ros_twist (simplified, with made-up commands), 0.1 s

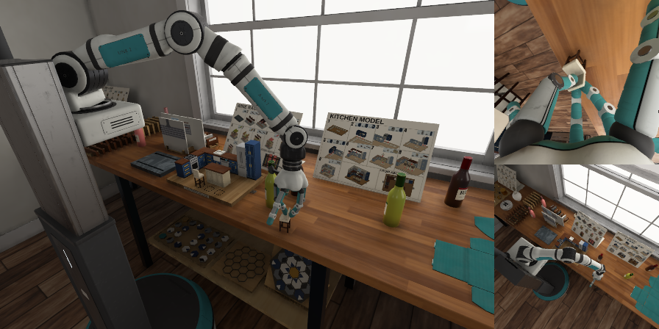R 320 -562 78, -17 -4 -98, 27 -96 0, 5, tips 0 -10 147, 113 -37 129, 7 9 147, -7 8 147, -112 -37 130. Base. Camera -323 -886 614, 71 54 -45, 58 -81 -6

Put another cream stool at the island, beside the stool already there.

twist: {linear: {x: 0.000, y: 0.000, z: 0.000}, angular: {x: 0.00, y: 0.00, z: 0.00}}
gripper: {position: 0.000}
thumb: {thumb_x: 0.000, thumb_y: 0.015, thumb_z: -0.009}
index: {index_x: -0.018, index_y: 0.004, index_z: 0.009}
middle: {middle_x: 0.000, middle_y: 0.000, middle_z: 0.000}
ring: {ring_x: 0.007, ring_y: -0.009, ring_z: -0.004}
little: {little_x: 0.021, little_y: 0.006, little_z: 0.016}
cmd_vel: {linear: {x: 0.000, y: 0.000}, angular: {z: 0.00}}
